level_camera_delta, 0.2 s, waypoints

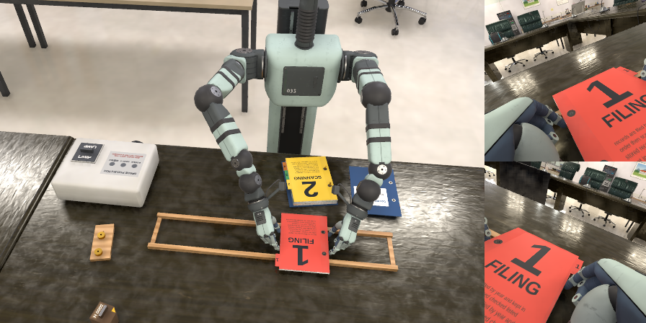R 115 1149 810, 51 86 -5, -11 1 -99, 36, tips 9 6 104, 10 73 105, 5 37 62, -8 34 55. L 270 1148 795, -52 85 4, 7 0 100, 36, tips 9 -6 104, 10 -73 105, 5 -37 62, -8 -34 55. Base. Camera 1170, 0 71 71, 100 0 0

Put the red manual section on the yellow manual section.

R510498500500498499496t504503500i503498500m500500500r500500500 L491499502500502501497t504498501i502502501m500500499r500500499 B500500500
